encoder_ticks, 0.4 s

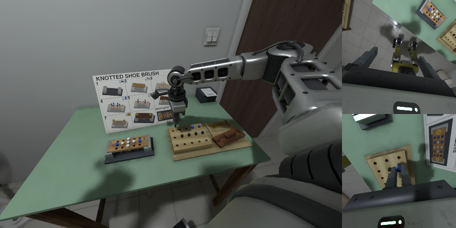R joints 107 55 -116 104 -83 76 -24, 440 -267 113, 1 0 -100, 94 -34 1, 13. L joints 153 40 -110 107 -39 100 -117, 303 156 408, 0 0 -100, 0 -100 0, 110. Torso joints 387. Base. Head -31 39. Camera 113 -45 472, 67 -40 -63, -52 -86 0
3264,2671,731,3230,1098,2915,1779,13,3793,2506,795,3268,1604,3183,714,110,387,0,0,2048,1695,2492

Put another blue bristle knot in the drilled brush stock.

3251,2475,774,3160,1147,2917,1896,0,3793,2506,795,3268,1604,3183,714,110,387,0,0,2048,1695,2492
